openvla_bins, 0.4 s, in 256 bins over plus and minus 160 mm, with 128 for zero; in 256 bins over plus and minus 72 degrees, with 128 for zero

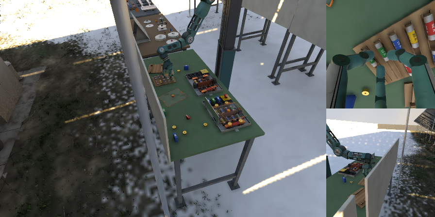R 51 -290 1727, 9 72 69, -70 -44 56, 29, tips 0 -23 152, 20 12 152, -20 11 153. Base. Camera 1890, -9 -72 -69

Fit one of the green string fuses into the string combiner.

131 143 143 128 129 129 51 128 128 128 128 128 128 128 128 128 128 128 128
